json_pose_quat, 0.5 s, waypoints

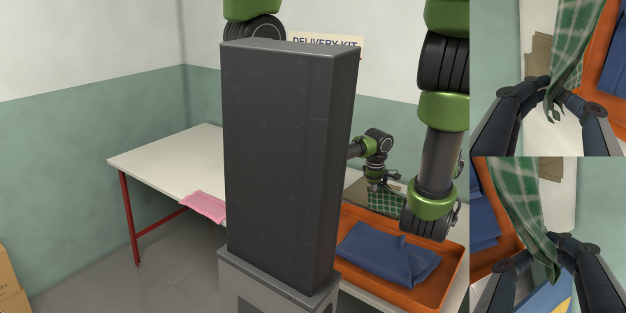R 618 -170 1016, 70 0 -72, 72 -1 70, 0, tips 0 -8 146, 12 5 147, -12 4 148. L 619 34 1016, 70 0 -71, -71 1 -70, 0, tips 0 12 146, 12 -4 147, -12 -5 148. Base. Camera -626 -338 1704, 68 60 -43, 66 -76 -2
{"right": {"position": [0.618, -0.170, 1.016], "rotation": [0.267, 0.657, 0.653, 0.266], "gripper": 0.000, "thumb": [0.000, -0.008, 0.146], "index": [0.012, 0.005, 0.147], "middle": [-0.012, 0.004, 0.148]}, "left": {"position": [0.619, 0.034, 1.016], "rotation": [0.268, -0.651, 0.657, -0.269], "gripper": 0.000, "thumb": [0.000, 0.012, 0.146], "index": [0.012, -0.004, 0.147], "middle": [-0.012, -0.005, 0.148]}, "base": [0.000, 0.000, 0.000]}

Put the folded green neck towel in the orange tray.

{"right": {"position": [0.511, -0.168, 0.911], "rotation": [0.199, 0.681, 0.676, 0.198], "thumb": [0.000, 0.021, 0.128], "index": [0.012, -0.016, 0.134], "middle": [-0.012, -0.021, 0.134]}, "left": {"position": [0.513, 0.035, 0.911], "rotation": [0.202, -0.677, 0.679, -0.202], "thumb": [0.000, -0.017, 0.129], "index": [0.012, 0.016, 0.135], "middle": [-0.012, 0.020, 0.134]}}
